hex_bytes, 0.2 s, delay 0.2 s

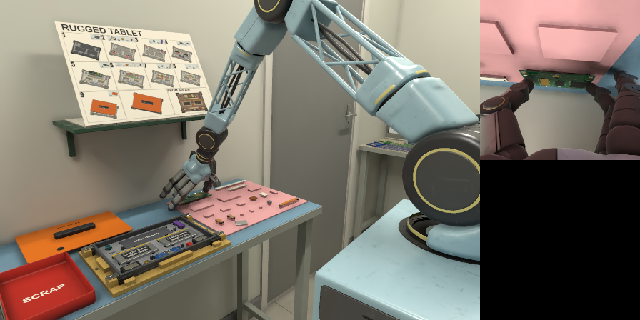R -176 421 1134, -32 85 42, -75 5 -66, 100, tips 0 -63 176, 30 105 171, 0 61 178, -30 105 171. Base. Camera 461, 0 25 97, 100 0 0

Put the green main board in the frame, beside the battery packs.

8168D76B68048317FA704800800800800800800800800800800800800800800800
